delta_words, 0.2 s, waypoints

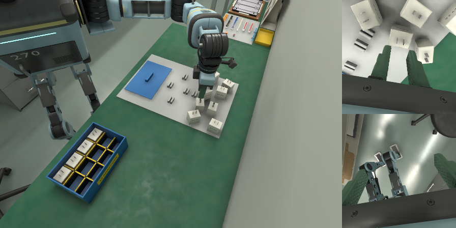R -676 425 374, 0 100 0, -98 0 -18, 110. L 147 572 524, 0 100 0, -7 0 -100, 27. Base. Camera 682, 4 81 59, 100 -5 0

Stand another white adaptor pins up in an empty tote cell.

R right 0 L right 3 down 27 near 1
